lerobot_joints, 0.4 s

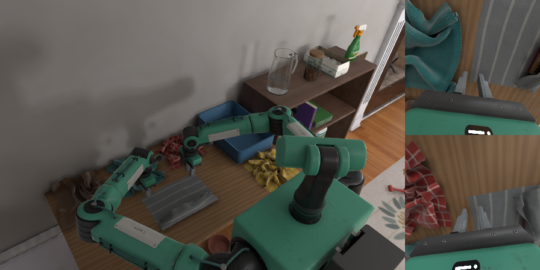R joints 83 23 -98 82 85 -78 -27, 652 -90 37, 1 0 -100, -100 6 -1, 26. L joints 86 26 -102 80 89 -75 -40, 669 130 36, 0 -1 -100, -100 7 0, 26. Torso joints 652. Base. Camera -157 535 1158, 57 -49 -66, -62 -78 4
{"right_j1.pos": 83.3, "right_j2.pos": 23.4, "right_j3.pos": -98.3, "right_j4.pos": 81.6, "right_j5.pos": 84.9, "right_j6.pos": -77.8, "right_j7.pos": -27.2, "right_grip.pos": 23, "left_j1.pos": 85.9, "left_j2.pos": 26.2, "left_j3.pos": -102.4, "left_j4.pos": 79.6, "left_j5.pos": 88.8, "left_j6.pos": -74.7, "left_j7.pos": -40.0, "left_grip.pos": 23, "t1.pos": 651.9, "forward.pos": 0.0, "left.pos": 0.0, "turn_left.pos": 0.0}

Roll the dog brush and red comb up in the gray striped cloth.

{"right_j1.pos": 82.2, "right_j2.pos": 22.8, "right_j3.pos": -99.8, "right_j4.pos": 80.4, "right_j5.pos": 84.3, "right_j6.pos": -75.6, "right_j7.pos": -27.4, "right_grip.pos": 23, "left_j1.pos": 84.1, "left_j2.pos": 25.8, "left_j3.pos": -102.8, "left_j4.pos": 78.6, "left_j5.pos": 87.6, "left_j6.pos": -73.2, "left_j7.pos": -40.1, "left_grip.pos": 23, "t1.pos": 653.1, "forward.pos": 0.0, "left.pos": -0.1, "turn_left.pos": 0.0}
